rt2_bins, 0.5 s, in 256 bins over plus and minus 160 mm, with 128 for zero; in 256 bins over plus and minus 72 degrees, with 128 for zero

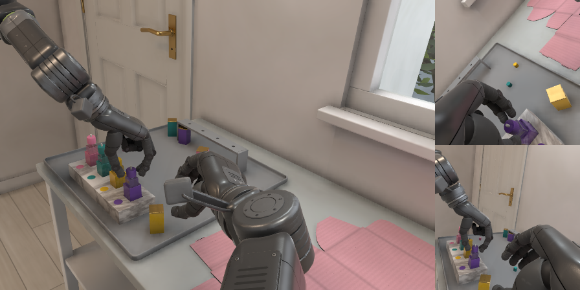R 431 -185 159, -8 71 -70, 66 57 50, 36, tips 15 21 124, 21 72 125, 4 72 125, -12 73 122, -28 75 109. L 457 15 100, -1 0 -100, -95 30 1, 24, tips 15 -27 124, 23 -67 126, 7 -66 126, -10 -41 66, -21 -39 59. Base. Camera 149 -551 472, 62 65 -44, 74 -68 5

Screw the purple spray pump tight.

0 128 128 128 128 128 128 158 128 128 128 128 128 128 128 128 128 128 128 128 128 128 128 128 128 128 128 127 216 220 128 124 128 128 133 128 128 133 128 128 128 128 128 128 128 128 128 128
